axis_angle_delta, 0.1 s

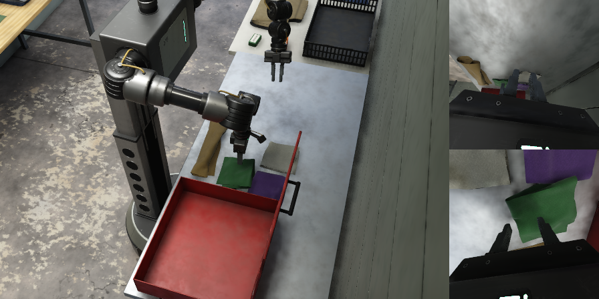R 395 -40 57, 1 -9 -100, 15 -98 9, 54. L 424 335 170, 16 -49 -86, 99 10 12, 22. Base. Camera 798 -1168 1545, -25 59 -77, 93 36 -3

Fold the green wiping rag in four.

right position: 0.0 0.1 -0.4; rotation: 0.63 0.08 -0.77 0.1
base: 0.0 0.0 0.0
